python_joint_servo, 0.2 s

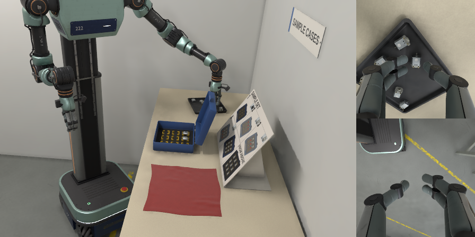R joints -9 0 120 0 -111 0, 354 -235 127, 0 0 -100, 100 1 0, 23, tips 0 -21 145, 12 20 147, -12 20 147. L joints -1 49 65 51 -73 94, 373 599 42, 0 0 -100, 38 -92 0, 28, tips 0 23 146, 12 -22 146, -12 -23 147. Torso joints 848. Base. Camera 1599 -595 845, -70 54 -47, 58 81 5
right.servo_j([-0.161, -0.004, 2.099, -0.002, -1.939, -0.008])
right.gripper.move(0.023)
right.move_thumb(0.000, -0.021, 0.145)
right.move_index(0.012, 0.020, 0.147)
right.move_middle(-0.012, 0.020, 0.147)
left.servo_j([-0.012, 0.849, 1.143, 0.896, -1.275, 1.634])
left.gripper.move(0.028)
left.move_thumb(0.000, 0.023, 0.146)
left.move_index(0.012, -0.022, 0.146)
left.move_middle(-0.012, -0.023, 0.147)
torso.move(0.848)
base.move(0.000, 0.000, 0.000)

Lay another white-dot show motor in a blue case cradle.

right.move_thumb(0.000, -0.021, 0.146)
left.servo_j([0.007, 0.826, 1.110, 0.875, -1.264, 1.615])
left.move_index(0.012, -0.023, 0.147)
left.move_middle(-0.012, -0.022, 0.147)
